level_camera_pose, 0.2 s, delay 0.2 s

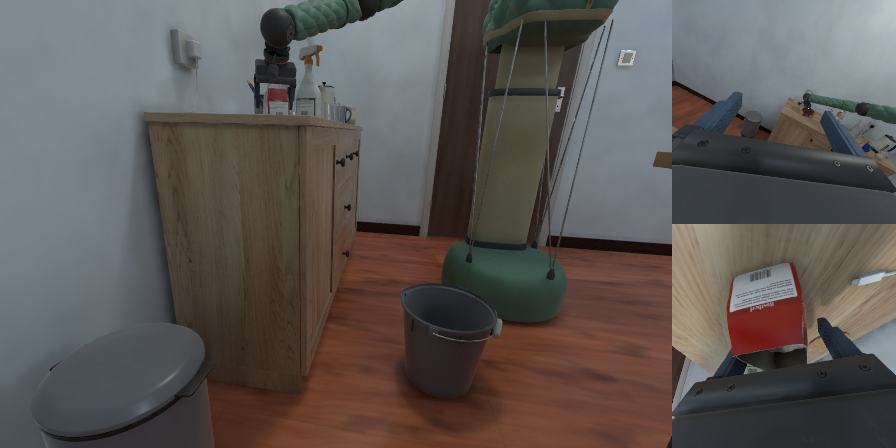R -193 -76 1013, -17 85 51, -95 0 -32, 89. L 791 -590 598, -100 7 -7, -8 -18 98, 110. Camera 767, 1 29 96, 100 -3 0
R452481503483585551405500468089 L698353400400507493492482598110

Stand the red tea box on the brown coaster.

R452482503483585551405500468083
